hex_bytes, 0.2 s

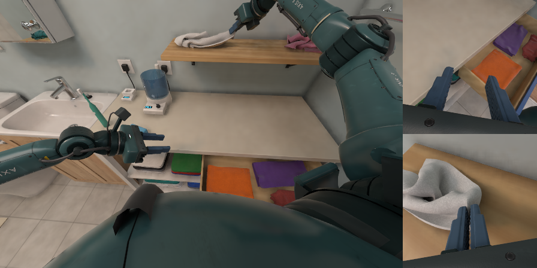R 136 137 715, -45 62 64, 81 -1 58, 4. L -127 355 272, 72 55 42, 50 0 -87, 45. Base. Head -20 49. Camera 1399, 0 75 66, 100 0 0

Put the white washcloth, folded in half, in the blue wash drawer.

84D78D6AD7667BB891F65800800800800800800967800800800800800
